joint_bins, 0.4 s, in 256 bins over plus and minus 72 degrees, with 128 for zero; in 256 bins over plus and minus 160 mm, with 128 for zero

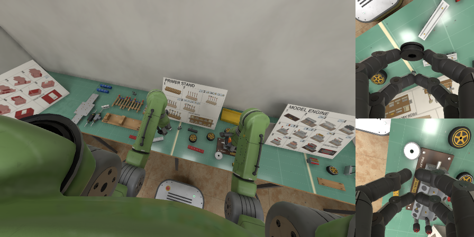R joints -1 -29 59 88 105 165 91, 398 -184 194, 0 -1 -100, 97 26 -1, 3, tips 18 -11 144, 18 8 143, -18 8 144, -18 -8 144. L joints -2 -40 77 75 58 -146 -60, 398 195 192, 0 0 -100, 51 86 0, 26, tips 18 17 147, 18 -25 146, -18 -6 144, -18 7 144. Torso joints 820. Base. Camera 95 30 852, 50 13 -85, 26 -97 1

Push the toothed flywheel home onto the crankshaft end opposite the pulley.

126 125 130 127 136 119 126 26 128 121 130 128 135 129 128 136 130 128 120 130 130 129 123 132 128 128 126 22 128 128 128 128 128 128 128 127 128 128 128 128 132 128 128 128
